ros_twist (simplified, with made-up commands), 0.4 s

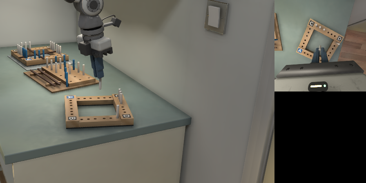R 612 -8 943, 18 3 -98, 18 -98 0, 6. Base. Camera 107 -962 1303, 53 77 -36, 83 -55 5

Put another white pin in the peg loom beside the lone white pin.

twist: {linear: {x: -0.005, y: -0.174, z: -0.058}, angular: {x: 0.00, y: 0.00, z: 0.00}}
gripper: {position: 0.000}
cmd_vel: {linear: {x: 0.000, y: 0.000}, angular: {z: 0.000}}
